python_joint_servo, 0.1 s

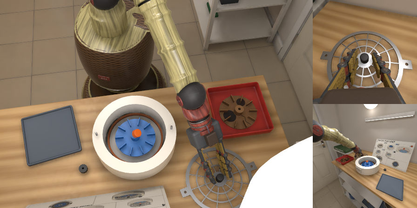R joints -44 18 29 77 0 11 0, 625 573 36, 51 49 -71, 70 -72 0, 37. Torso joints 26. Camera 942 459 1025, -45 -12 -88, -25 97 0
arm.servo_j([-0.767, 0.306, 0.511, 1.344, -0.002, 0.198, -0.004])
arm.gripper.move(0.037)
torso.move(0.026)

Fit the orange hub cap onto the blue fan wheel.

arm.servo_j([-0.766, 0.313, 0.508, 1.338, 0.015, 0.201, -0.020])
arm.gripper.move(0.012)
